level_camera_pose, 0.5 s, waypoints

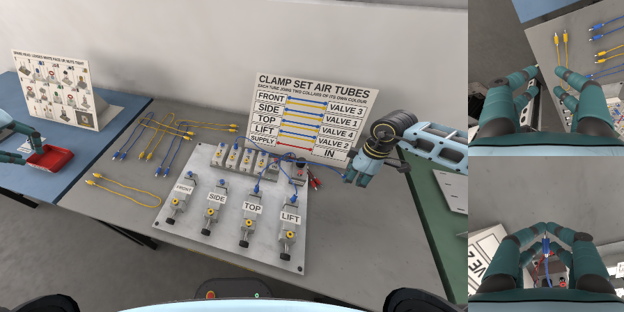R 389 513 306, 7 100 -4, -53 0 -85, 0, tips 19 -6 130, 19 7 130, -19 13 131, -19 -13 131. L -552 376 304, 12 99 -8, 55 0 83, 25, tips 19 20 131, 19 -20 131, -19 -20 131, -19 20 131. Base. Head -1 52. Camera 610, 0 79 62, 100 0 0
R597628326507600496447500415000t500500500i500500500m500500500r500500500 L362594326512599492555500583025t500500500i500500500m500500500r500500500 B500500500 E500500

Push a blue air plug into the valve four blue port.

R590638317500600501427501431000t500501499i500497499m500494498r500506498 L362594326511599492556500583025i500500501m500500501r500500501 B501500500
